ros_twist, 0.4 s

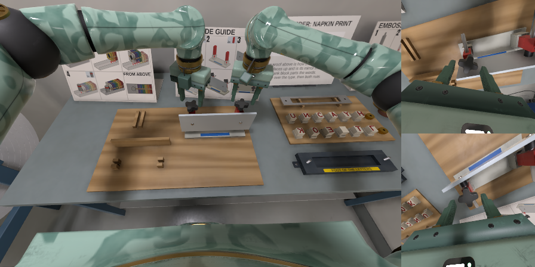R 515 -164 1029, -1 1 -100, 28 96 1, 58. L 515 16 1032, -1 2 -100, -44 -90 -1, 58. Base. Camera 130 -3 1385, 57 -2 -82, -3 -100 0

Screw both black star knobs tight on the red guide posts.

right_twist: {linear: {x: 0.000, y: 0.001, z: -0.023}, angular: {x: 0.00, y: -0.01, z: 1.59}}
right_gripper: {position: 0.058}
left_twist: {linear: {x: 0.000, y: 0.001, z: -0.023}, angular: {x: 0.01, y: -0.03, z: 1.60}}
left_gripper: {position: 0.058}
cmd_vel: {linear: {x: 0.000, y: 0.000}, angular: {z: 0.000}}
